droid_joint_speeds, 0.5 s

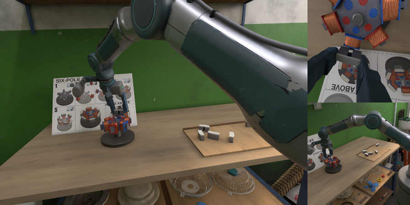R joints -31 48 61 -17 56 50, 719 338 111, 34 -8 -94, 20 98 -1, 43. Torso joints 47. Base. Camera -37 245 344, 96 -12 -27, -14 -99 -5

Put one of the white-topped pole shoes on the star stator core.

[0.00, 0.01, 0.07, -0.02, -0.07, 0.03, 0.63, 0.000, 0.000, 0.000, 0.000]
